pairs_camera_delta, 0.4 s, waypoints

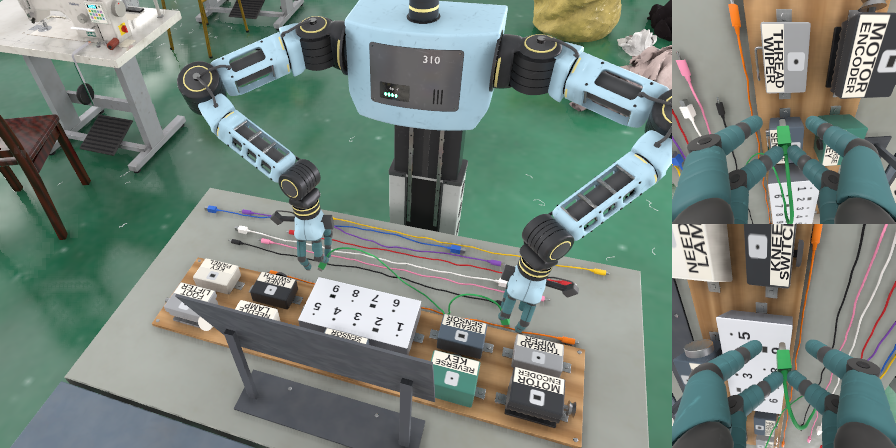R -40 76 1252, 16 77 62, 25 -64 73, 44, tips 19 -30 131, 19 30 131, -19 10 129, -19 -8 127. L 369 186 1113, -6 73 68, -36 62 -70, 44, tips 19 30 131, 19 -30 131, -19 -8 130, -19 11 132. Base. Camera 1085, -7 -71 -70

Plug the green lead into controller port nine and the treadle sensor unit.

R: position x=+5 y=+35 z=-20 rotation rx=-1.6 ry=+15.5 rz=-8.7 grip=-1 thumb thumb_x=+0 thumb_y=+1 thumb_z=+0 index index_x=+0 index_y=+0 index_z=+0 middle middle_x=+0 middle_y=-7 middle_z=-2 ring ring_x=+0 ring_y=+8 ring_z=-4 | L: position x=-72 y=+12 z=+7 rotation rx=+5.2 ry=-11.7 rz=+11.8 thumb thumb_x=+0 thumb_y=+0 thumb_z=+0 index index_x=+0 index_y=+0 index_z=+0 middle middle_x=+1 middle_y=+6 middle_z=-3 ring ring_x=-4 ring_y=-7 ring_z=-2 | base forward=+0 left=+0 turn_left=+0.0
